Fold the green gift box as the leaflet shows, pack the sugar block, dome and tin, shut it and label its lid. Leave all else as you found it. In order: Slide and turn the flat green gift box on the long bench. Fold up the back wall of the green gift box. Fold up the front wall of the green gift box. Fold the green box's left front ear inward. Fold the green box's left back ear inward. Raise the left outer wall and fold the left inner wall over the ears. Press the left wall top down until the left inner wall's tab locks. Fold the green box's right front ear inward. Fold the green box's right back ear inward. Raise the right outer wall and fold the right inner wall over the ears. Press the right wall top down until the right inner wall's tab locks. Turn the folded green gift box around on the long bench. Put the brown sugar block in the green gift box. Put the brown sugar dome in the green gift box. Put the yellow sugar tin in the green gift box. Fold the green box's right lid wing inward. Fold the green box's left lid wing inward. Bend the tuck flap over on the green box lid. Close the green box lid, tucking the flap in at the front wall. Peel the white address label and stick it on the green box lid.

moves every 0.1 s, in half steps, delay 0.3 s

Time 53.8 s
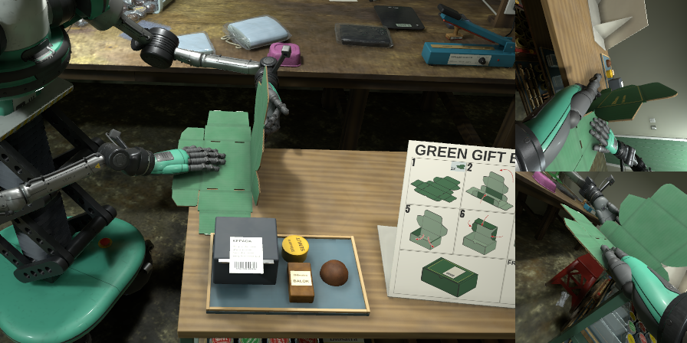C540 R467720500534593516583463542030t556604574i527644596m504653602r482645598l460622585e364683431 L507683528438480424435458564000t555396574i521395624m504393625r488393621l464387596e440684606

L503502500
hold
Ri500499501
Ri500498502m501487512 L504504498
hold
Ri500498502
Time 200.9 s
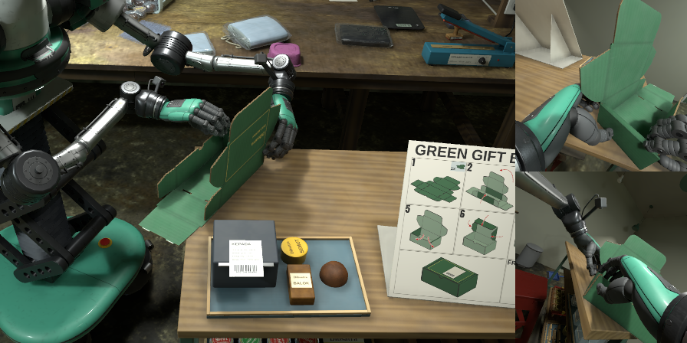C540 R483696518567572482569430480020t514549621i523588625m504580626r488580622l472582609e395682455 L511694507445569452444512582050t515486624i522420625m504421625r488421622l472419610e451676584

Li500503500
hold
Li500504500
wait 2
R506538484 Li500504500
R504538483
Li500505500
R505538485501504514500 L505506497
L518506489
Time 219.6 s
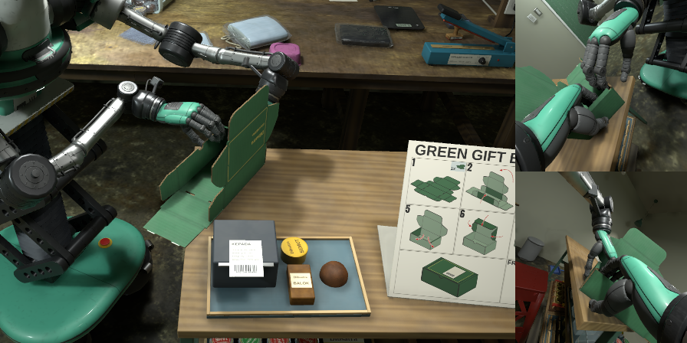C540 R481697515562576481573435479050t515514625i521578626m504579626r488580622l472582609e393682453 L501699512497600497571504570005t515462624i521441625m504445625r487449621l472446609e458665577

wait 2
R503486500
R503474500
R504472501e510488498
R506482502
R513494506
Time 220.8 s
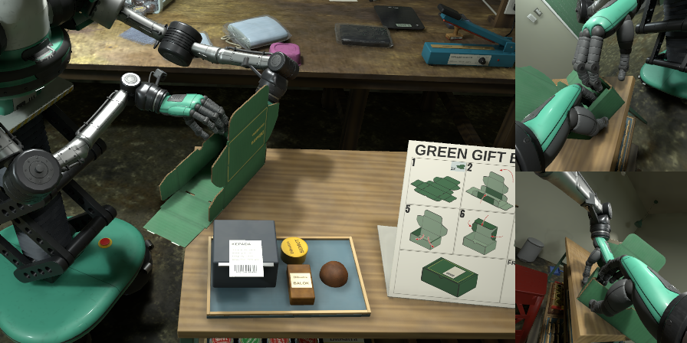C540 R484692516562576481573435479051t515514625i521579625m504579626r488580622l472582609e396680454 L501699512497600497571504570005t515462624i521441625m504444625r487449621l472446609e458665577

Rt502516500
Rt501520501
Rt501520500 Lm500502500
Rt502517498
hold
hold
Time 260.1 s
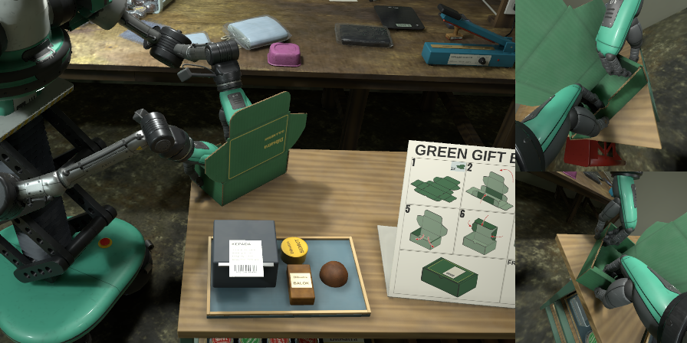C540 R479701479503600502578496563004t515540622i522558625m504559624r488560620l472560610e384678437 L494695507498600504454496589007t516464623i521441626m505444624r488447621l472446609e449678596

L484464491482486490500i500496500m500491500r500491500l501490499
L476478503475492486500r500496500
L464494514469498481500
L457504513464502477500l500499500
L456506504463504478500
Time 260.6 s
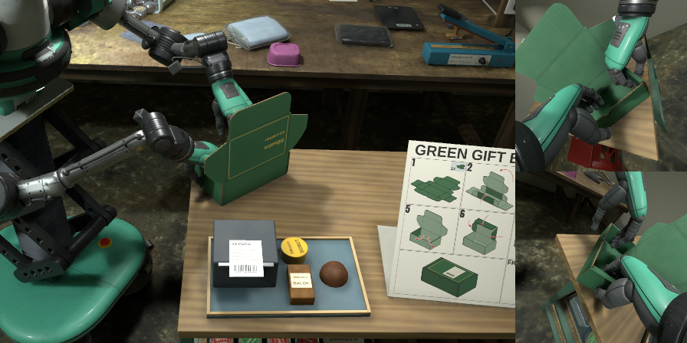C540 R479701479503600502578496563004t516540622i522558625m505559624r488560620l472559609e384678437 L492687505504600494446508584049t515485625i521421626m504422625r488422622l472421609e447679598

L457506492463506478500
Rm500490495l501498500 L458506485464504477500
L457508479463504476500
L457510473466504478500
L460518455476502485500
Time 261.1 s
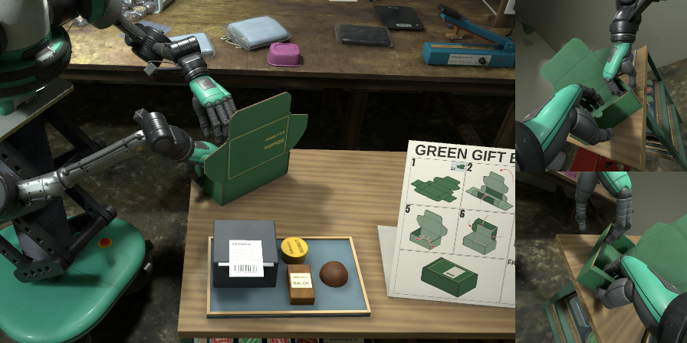C540 R479701479503600502578496563004t516540622i522558625m505558624r488560620l472559609e384678437 L482687505522591464451543576051t515486625i521420625m504421625r487420622l472418609e431687613

L466524441
L483518453496500499500
L496510478
hold
hold
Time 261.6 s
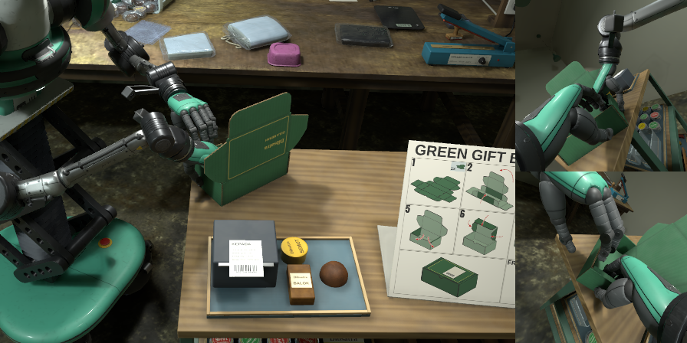C540 R479701479503600502578496563004t516540622i522558625m504558624r488560620l472559610e384678437 L472689495534575443461566564051t515486625i521420625m504421625r488420622l472418609e414696611

hold
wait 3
L503500500
hold
hold
hold
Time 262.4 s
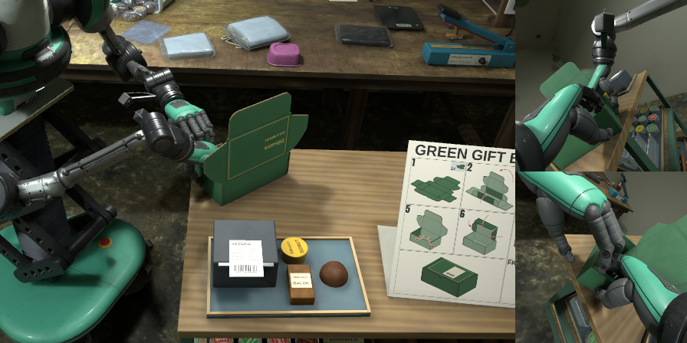C540 R479701479503600502578496563004t516540622i522558625m504558624r488560620l472559610e384678437 L472690492534574443461567564051t515486625i521420625m504421625r488420622l472418609e413697609

L504506501
L507512504
L506516505
Ri498485494m500489494r500499500l500497499 L503518503i500501500
L503522503
L504526501i499505500
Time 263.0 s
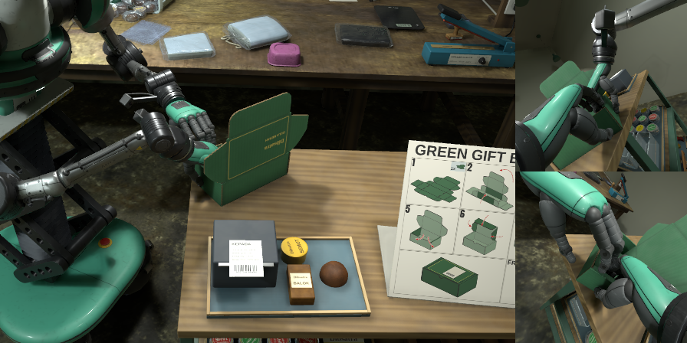C540 R479701479503600502578496563004t516540622i522558625m504558624r488560620l472559610e384678437 L473691492534574442462567563051t515486625i521420625m504421625r488420622l472418609e414697609

L504532501i499507500
L504534501i499510500
Li499513501
L507528498507500504500i499516501
Li498519500
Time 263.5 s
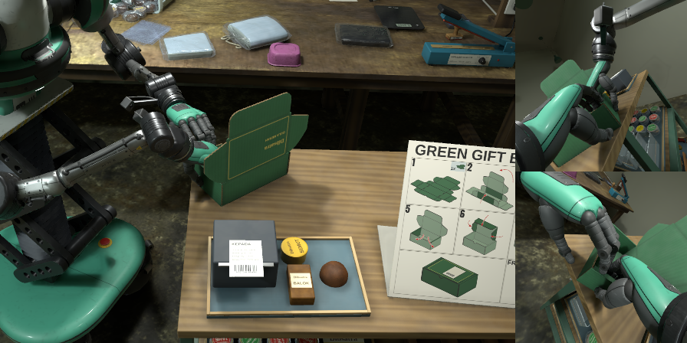C540 R479701479503600502578496563004t515540622i520558625m503559624r488560621l471559609e384678437 L473693493535573441463569562054t515486625i522413625m504421625r488420622l472418609e412697611

Li498521500
Li498523499
Li499524499
Rt506528486i501484493r500497499 L506524500510496506500t500497500i499509501m500502500r500503500l500503500
L499504507516488512500t500492499i500503500m500508500r500505500l500505500
L492480512524480515500t500497499i500504500m500501500r500501500l500501500
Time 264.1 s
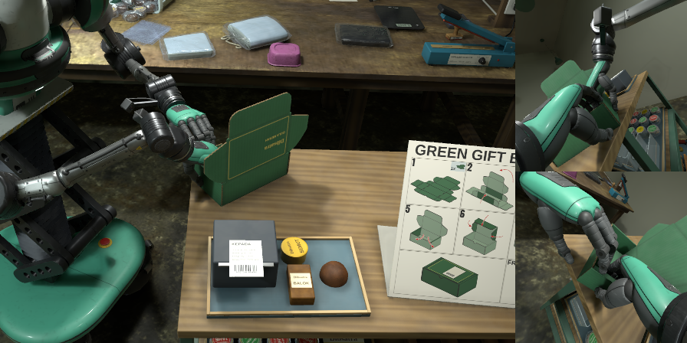C540 R478701479503600502578496563004t515540622i519558625m503559624r488560621l471559609e384678437 L472694493535571439464570562055t515486625i521412625m504421625r488420622l472418609e412697612

L492462512525476517500t500495499i499507500m500499500
R498506499 L494454513524478515500t500494499i499509500m500501499r500502500l500499500
L502462510527486518500t500493499i500506500m500503499r500502500l500502500
L515476505531496522500t500493499i500506500m500504499l500504500
L530484502534506525500t500501501m500504500r500504500l500505500
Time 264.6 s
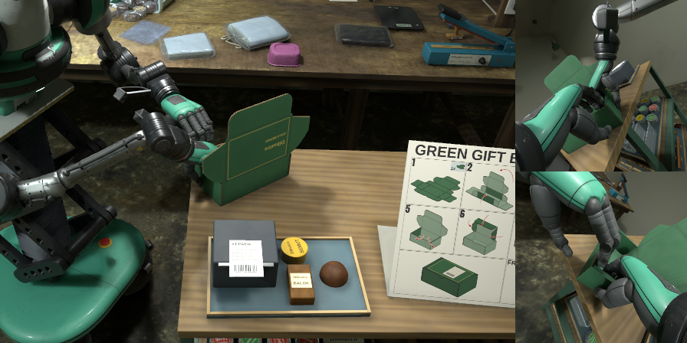C540 R479701479503600502578496563004t516540622i523558625m503558624r487559620l472558609e384678437 L471689496535582455449557565046t515480624i521416625m504423625r487422622l472420609e410700605

L543486505537510527500t500502501i500508500m500503501r500505500l500505500
L553488509537512527500t500502501i500505500m500503501r500505500l500504500
Rt503527486m501488493 L560492513536512529500i500504500m500503500
L561494516535512527500i500501500m500501500
L562500520530512523500t501485497i500508499m500504499
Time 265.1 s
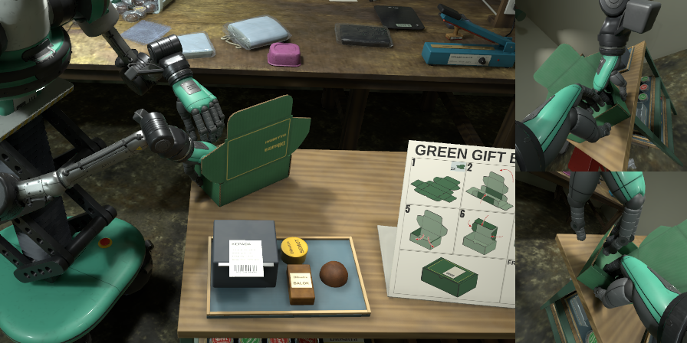C540 R479701479503600502578496563004t516540622i523559625m503558624r488559620l472558609e384678437 L477684499516597481442525577034t515476624i521426625m504428625r488428622l473426609e427696590

L564520527519508514500t500500501i500501500m500501500
L562542533t500497500i500502500m500502500
L540548524t499507502i500499501m500499501
L516542512t500504500
L502534501t500504500
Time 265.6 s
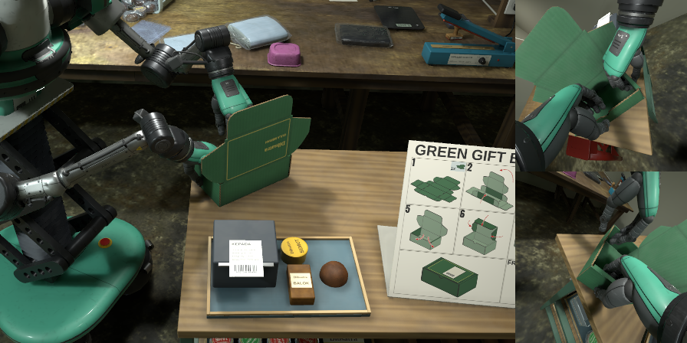C540 R479701479503600502578496563003t516540622i523559625m503558624r488559620l472558609e384678437 L492686505496600505448494585024t515470624i521431625m504432625r488430622l473428609e445684581

L500528500
L500516500
hold
hold
hold
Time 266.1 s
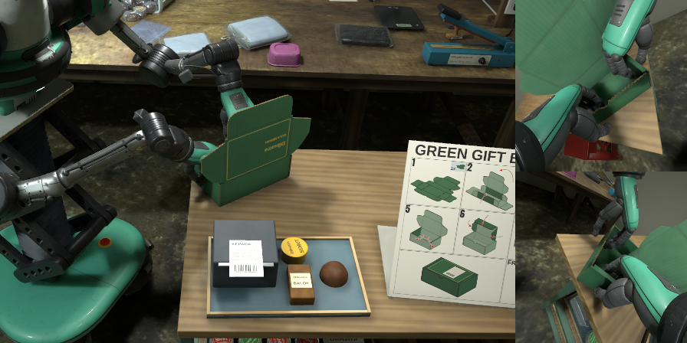C540 R479701479503600502578496563003t516540622i523559625m503558623r488559620l472558609e384678437 L496695507497600505448494585030t515475624i521431626m504431626r488430622l473428609e442686585

R500500500500500500500
hold
hold
hold
Rt502524489i498484494m502489494 L504498498500504500500t500499500i500502500m500502500r500502500l500501500
Rt501511496i499493498m501495498r500499500l500499500 L510500495500506500500t500495500i500506500m500506500r500506500l500505500
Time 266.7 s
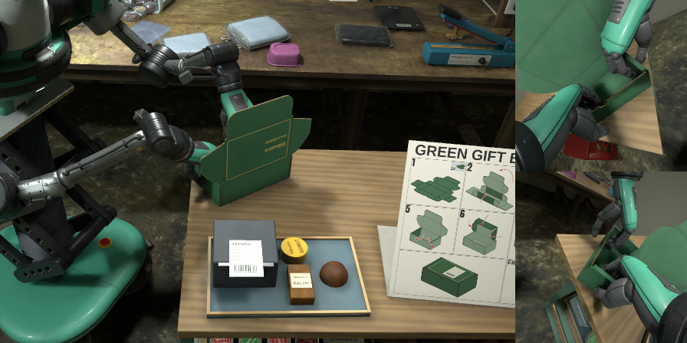C540 R479701479503600503578496563003t516540622i523559625m503558623r488558620l472557609e384678437 L496696507497600505447494585030t515476624i521431626m504431626r488430622l473428609e442686585

Rt500499500i500500499m499500500r500501500l500501500 L514500493500508500500i500506500
Ri500501500m499501500 L515500495500508500500t500496500i500506500m500506500r500506500l500505500
R502502501t500499500i500502500m499502500r500502500l500502500 Lt500496500i500506500m500506500r500506500l500505500
R502502504t500499500i500502500m500502500r500503500l500503500 L503500500500502500500t500496500i500506499m500506499r500506500l500505500
Rt500497500i500504500m500504500r500504500l500504500 Lt500496500i500507499m500506499r500506500l500505500
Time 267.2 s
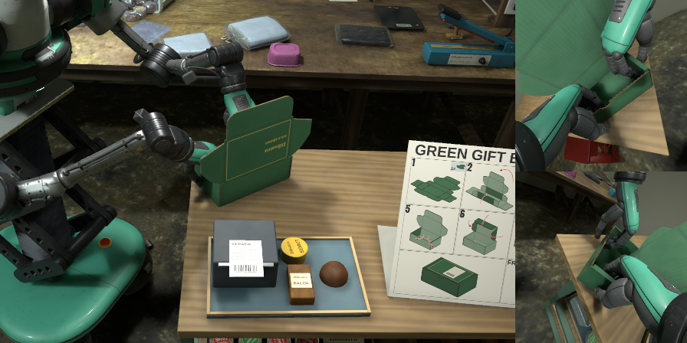C540 R479701479503600502578496563006t516539623i523560625m503559624r487559620l472558609e384678437 L498696506497600505451494587020t515471624i521436626m504437626r488435622l472432609e443685584

Rt499490501i500506500m501506501r500506501l500508500 Lt500496500i500506500m500505500r500506500l500505500
R500500500t499490501i499505500r500505501l500509500 Lt500496500m500504500r500506500l500505500
Ri499502500m501503501r500504501 Lt500496500i500505500m500505500r500505500l500505500
Rt500497501 Lt500495500l500505500
Ri499500500 Lt500497500i500501499l500504500
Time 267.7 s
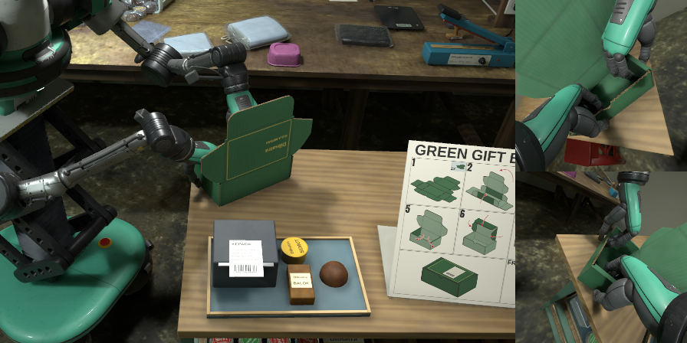C540 R479702479503600502578496563019t516532623i523566625m503565625r487565621l472565609e384678437 L499696506497600505453494588005t515466624i521445626m504445625r487445622l472440609e444685583

Rm500501500 Lt501488496i500508497m500502499r500505499l500507500
Lt503475489i499514494m500505497
Lt504467483i498520491m500508495r500503500
Lm501508495r501505498
R498498499 Lt504468483i497521490m501510495r502506497
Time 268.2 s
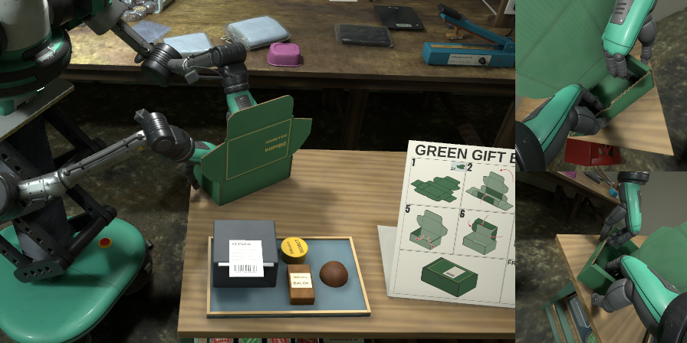C540 R479702479503600502578496563026t515527624i521567625m504567625r487567621l473570609e384678437 L498696506497600505453494588000t516462624i521448626m504449625r487451622l472449609e444685583

R497496500
Lt503468483
hold
hold
R499470502t500495500i500505500m500504500r500505500l500505500 Lm501508495r500504498
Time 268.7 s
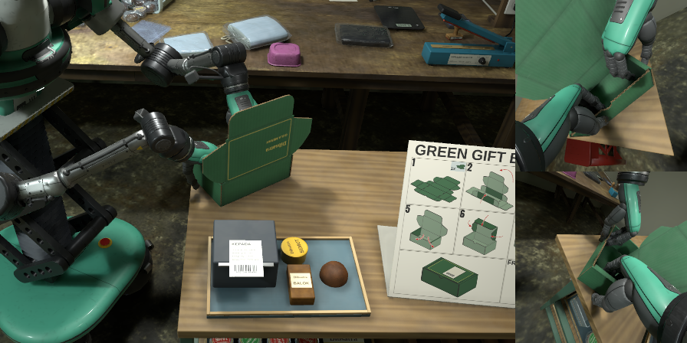C540 R479701479503600502578496563026t515527624i521567625m504567625r487568621l473570609e384678437 L498696506497600505453494588000t516461624i522449626m503450625r488452622l472451609e444685583

R499442502t500490500i500510500m500510500r500510500l500509500
R500426500t500488500i500511500m500511500r500511500l500509500
R494428500500504500500t500492500l500506500
R470424498500524500500l500504500
R447426494500544500500
R437432485501556498500 L493498496500492500500
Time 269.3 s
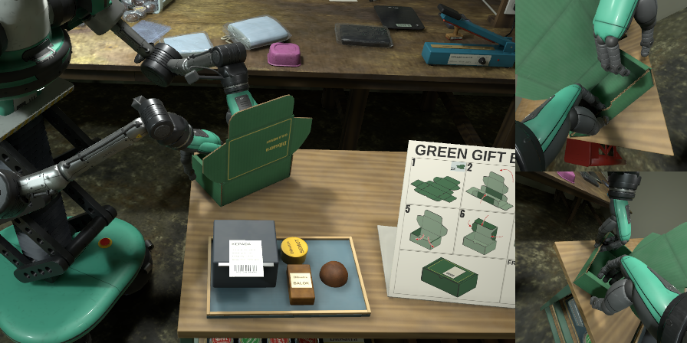C540 R479692479503600502578496563043t515518625i521576625m504576625r487577622l473578609e386675436 L498696506497600505453494588000t516461624i522449626m503450625r487452622l472451609e444685583

R442442476503558500500 L488498492500484500500
R448456465503548500500 L485498490500476500500
R455468458501532498500 L485500487501472498500
R462478443500520500500 L483500486501470498500
R472480428500512500500 L482498481500468500500
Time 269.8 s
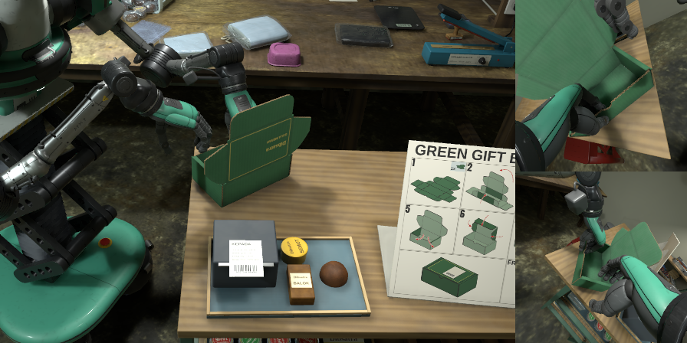C540 R467674476505600501595495530050t515514625i521579625m504579625r487580622l473582609e382673431 L497695505497600505448494585000t516461624i522449626m503450624r487452622l472451609e443685583

R484482412498510499500 L482498481500464500500
R494486397498508499500 L480498477500464500500
R503488381500508500500 L480500477501462498500t502467483i497521490r501505497e494502473
R512490370501510498500 L480500474501460498500e506492478
R520492355500510497500 L483498474501458498500e513486479
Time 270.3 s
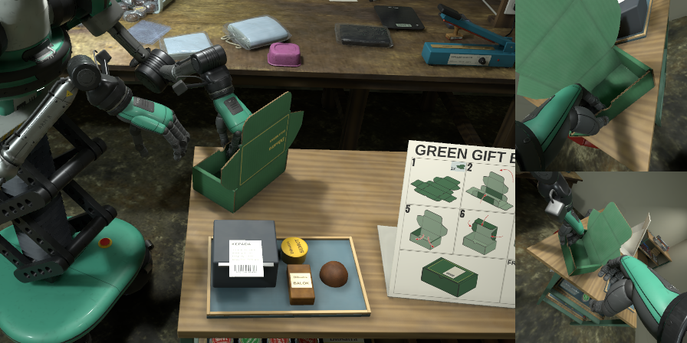C540 R459667460507600501599493511050t515514625i521579625m504579625r487580622l473582609e372670424 L493695501496600503427495568000t516461624i522449626m503450625r487452622l472451609e440688579

R524494357500508497500 L484498473502460501500e520480477
R516496405498506499500 L485500471502460501500e524474476
R507500464 L487500470500460500500e525470474
R501498498 L488500471500460500500e522470469
R499498504498500499500 L490500472500462500500e516472463
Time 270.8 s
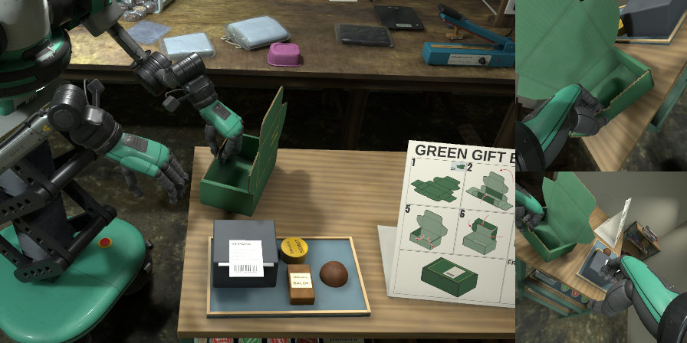C540 R462665426508600501600492504050t515514625i521579625m504579625r487580622l473582609e365665419 L488695494495600502408494538000t515461624i520449626m502450625r487452621l472451609e441686573

L490500472500464500500e513474461
L492500472500464500500e512472462
L495500475500468500500e512472462
L496500478502472501500t502467483m502509495r502505498e509470465
L496500480502474501500e508472470
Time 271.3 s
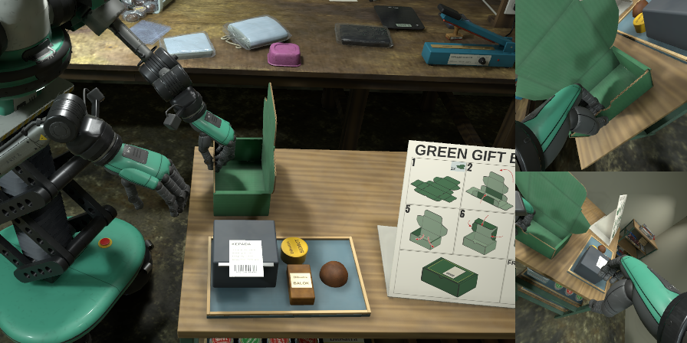C540 R463665421509600500600491502050t515514625i521579625m504579625r487580622l473582609e365665418 L485695487494600500400494504000t515461624i520449626m502450625r487452621l472451609e446679565

L498500485501478498500e508472475
L498502490500488500500e506484487
hold
L500500500
hold
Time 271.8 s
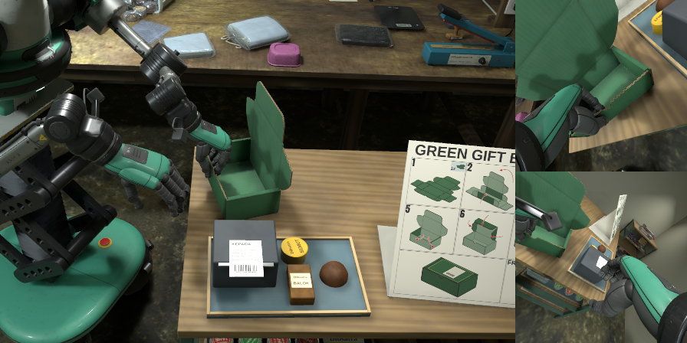C540 R463665421509600500600491502050t515514625i521579625m504579625r487580622l473582609e365665418 L484696481495600499402495479000t515461624i520449626m502450625r488452622l472451609e449672557

Lt501475489i499516493m502508496r501503498
Lt500491497i500506498m501502499r500501499
Lt499500500i498500500m500499500r500499500l500499500
Lt498500499i496498500m500498500r500498501l500498500
Lt499501499i498497500m499498500r500498500l500497500
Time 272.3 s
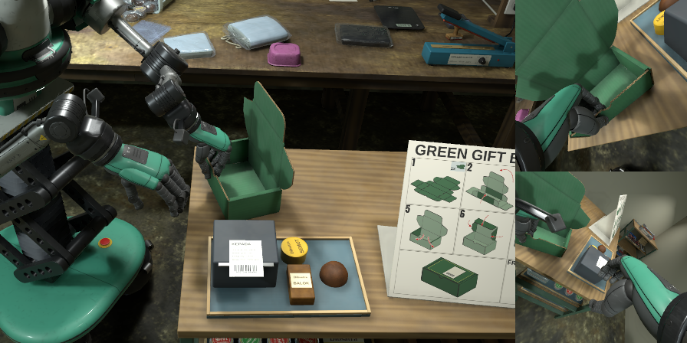C540 R463665421509600500600491502050t515514625i521579625m504579625r487580622l473582609e365665418 L484696481494600499403494478000t516462624i525449626m502451624r488453621l472451609e449671557

Lt499501499i500496500m499497500r500497500l500497500
Lt499505500i499493500m499493500r500497499l499493500
Lt499510500i500487500m500488501r500487501l500488500
Lt500514501i500485500m501486501r499481501l500483500
Lt500514500i501486499m501488500r499481501l500482500
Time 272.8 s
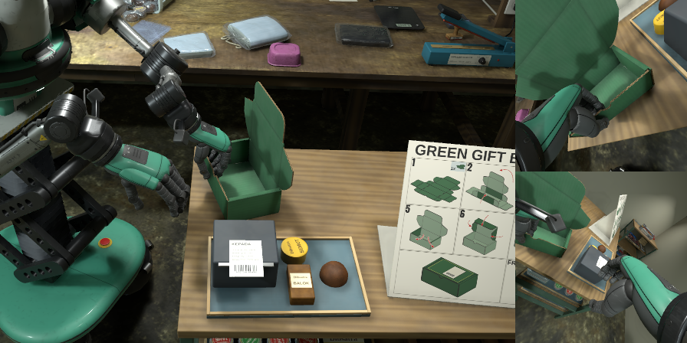C540 R463665421509600500600491502050t515514625i521579625m504579625r487580622l473582609e365665418 L484696480494600499403494478004t515465624i520445626m501447625r488449621l473448609e449671557

Lt500508500m502489500r500488499l500487500
Lt500503500r501494499
R500500500 Li500499500
Lm501499500
hold
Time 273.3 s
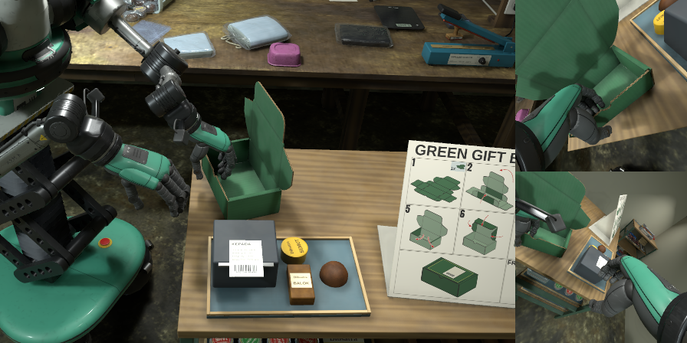C540 R463665421509600500600491502050t515514625i521579625m504579625r487580622l473582609e365665418 L484696480494600499403494478039t515481624i521426625m503428625r487427622l472425609e449671557

hold
L500494500501500498500
L498474499502500494500e511482496
L496450499502500491500e524460497
L494436498502500489500e543426505
L495434506502502489500e551408518
L502450547499518492500e552432569
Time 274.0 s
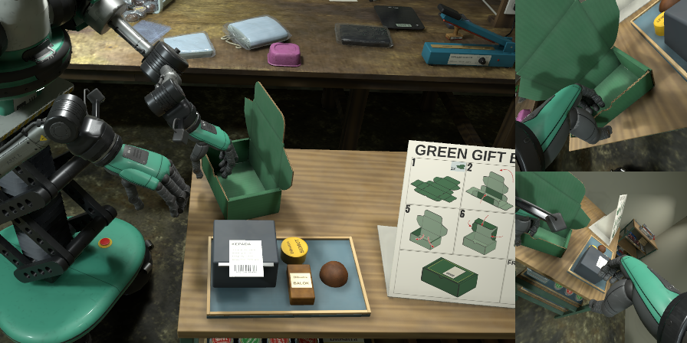C540 R463665421509600500600491502050t515514625i521579625m504579625r487580622l473582609e365665418 L484694480496600500403496478040t515481624i521426625m504426625r488426621l472424609e450670556

L505464589500538494500e543474625
L507474614498548496500e527494656
L507474617498550496500
L507472614498552496500
L507472614500552494500
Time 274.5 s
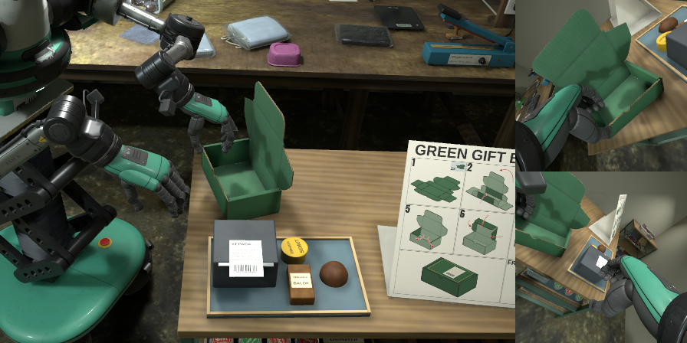C540 R463665421509600500600491502050t515514625i521579625m504579625r487580622l473582609e365665418 L484680489505600500401505490040t515481624i521426625m504426625r488426621l472424609e461654570

L507472614498550496500
L507474614498550496500
L507472614498550496500
L508474607500546494500
L505480568500528497500
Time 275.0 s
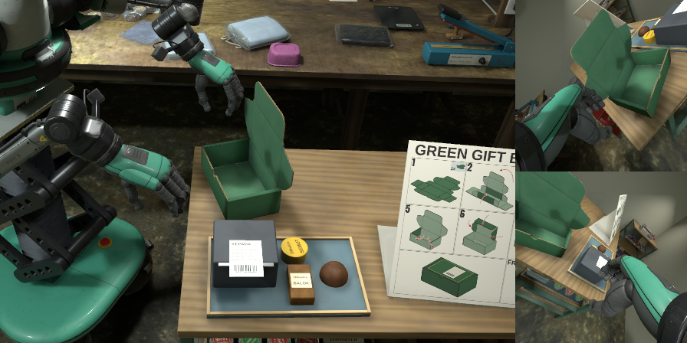C540 R463665421509600500600491502050t515514625i521579625m504579625r487580622l473582609e365665418 L486673518509599495407510535040t515481624i521426625m504426625r488426621l472424609e457651613

L502492525
L502500501500502500500
hold
hold
L500498503
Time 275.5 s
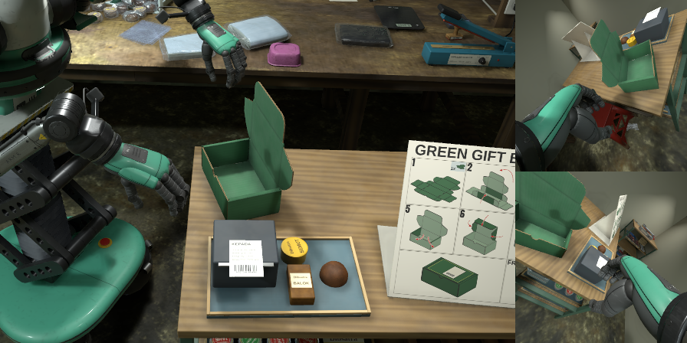C540 R463665422509600500600491502050t515514625i521579625m504579625r487580622l473582609e365665418 L487668539511599491423514562040t515481624i521426625m504426625r488426621l472424609e439639639

hold
B500498502
B501493507
B502484514
B503475521
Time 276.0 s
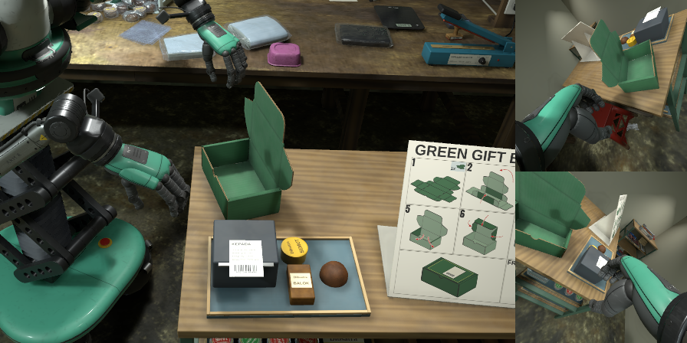C540 R463665421509600500600491502050t515514625i521579625m504579625r487580622l473582609e365665418 L487668539511599492423514562040t515481624i521426625m504426625r488426621l472424609e439639639

B505466529
B506459536
B507452542
B508446547
B510440552
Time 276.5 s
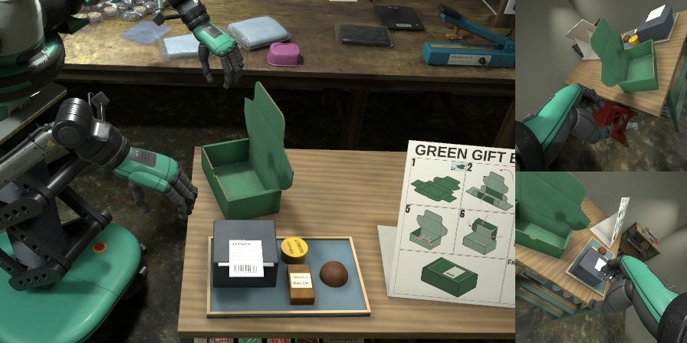C540 R467665419509600500599491508050t515514625i521579625m504579625r487580622l473582609e369665410 L484669538511599492419514557040t515481624i521426625m504426625r488426621l472424609e430639635

B511436557
B511433560
B512431562
B512429562
B512429563
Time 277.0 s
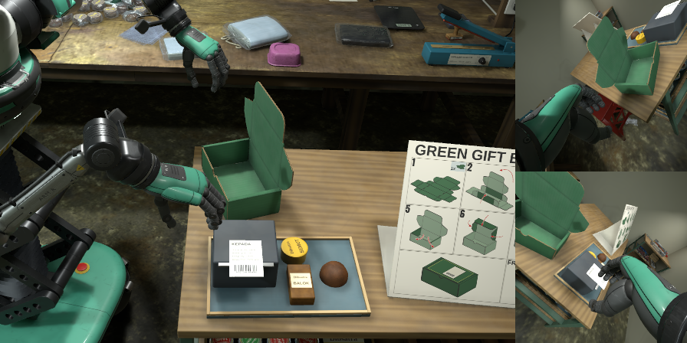C540 R480665411508600502596491525050t515514625i521579625m504579625r487580622l473582609e385665385 L476668531513599494410514542040t515481624i521426625m504426625r488426621l472424609e406639618

B512429562
B512431561
B511435558
B510439554
B509444549
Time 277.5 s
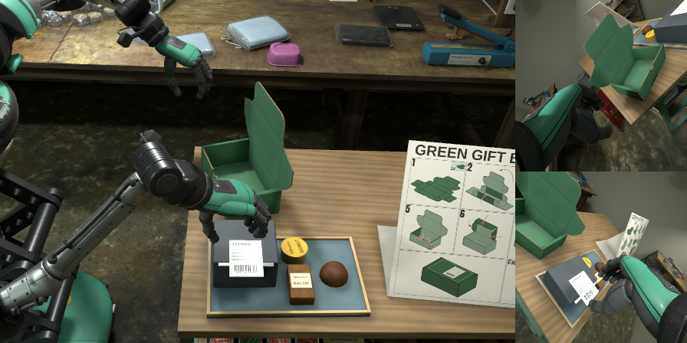C540 R498665406508600504588491546050t515514625i521579625m504579625r487580622l473582609e412665359 L467668521514599497403514521040t515481624i521426625m504426625r488426621l472424609e380639590

B508450544
B506456539
B505463532
B504472525
B503481517
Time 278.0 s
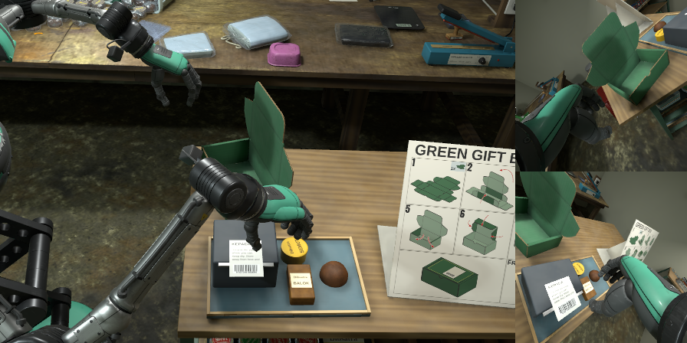C540 R515665404507600505578491562050t515514625i521579625m504579625r487580622l473582609e438665342 L462668512514599500401514502040t515481624i521426625m504426625r488426621l472424609e363639563

B501489510
hold
hold
hold
hold
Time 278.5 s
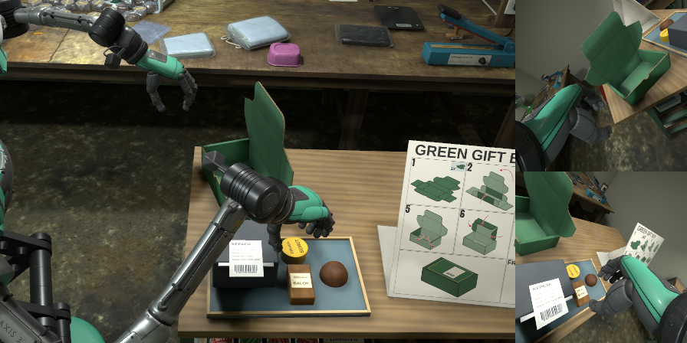C540 R522665404506600506572491569050t515514625i521579625m504579625r487580622l473582609e451665337 L461669508514599501401514494040t515481624i521426625m504426625r488426621l472424609e358639550

R501500498
hold
hold
hold
hold
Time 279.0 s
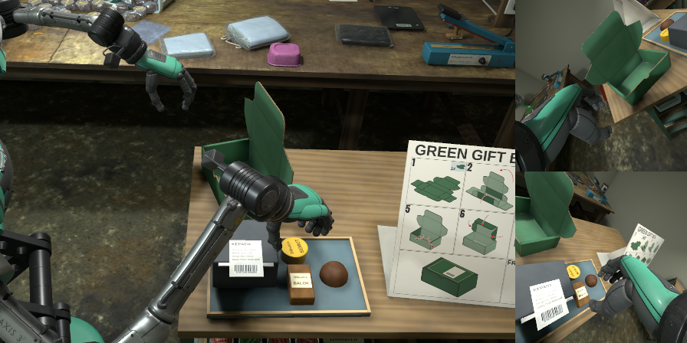C540 R522665405506600506572491569050t515514625i521579625m504579625r487580622l473582609e451665337 L460669508514599501401514494040t515481624i521426625m504426625r488426621l472424609e357639550

Rt500498500i500504501m500497499
Rt500490501i498512502m501483490r500490498l501495500
Rt500481500i496517500m501469472r501470481l503476494
Rt500478499i495519498m502470457r502464461l506459474
Rt500483498i498514497m500484464r502475452l505466459
Ri498508498m501496483r501491466l502484464
Rm501499494r501499485l500498478
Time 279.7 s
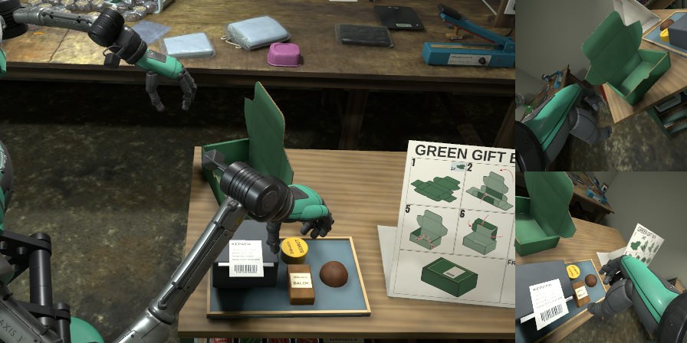C540 R522665405506600506572491569056t515504625i519591627m505560612r488565616l474572608e451665337 L460669508514599501401514494040t515481624i521426625m504426625r488426621l472424609e357639550

Rt500499500m501500496r500500495l500500493
Rl501500498
Rr500500499l501500498
R503506503494512500500t500510501i500495501l501501497
R513520509483536501500t500512501i500490501
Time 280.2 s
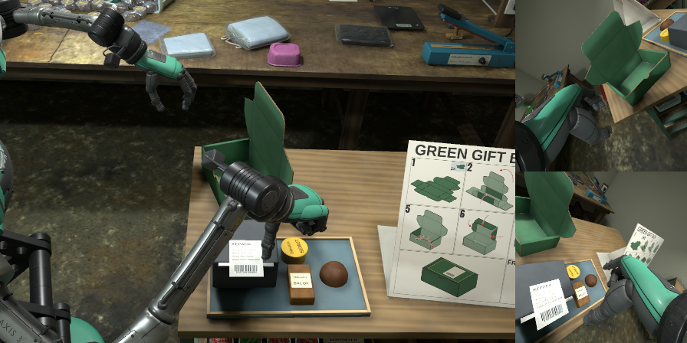C540 R522665405506600506572491569072t515488623i516605624m506543576r490540567l478538562e451665337 L460669508514599501401514494040t515481624i521426625m504426625r488426621l472424609e357639550

R521532513473556500500t500512501i500488501
R525534514470564501500t500512500i500487500
R527534515470564501500t500512500i499487500
R529536515471564506500t500509500i500491500m500500499r500500499l500500499
R529536512471566512500t500501500i500498500m499500500r500500501l500499500
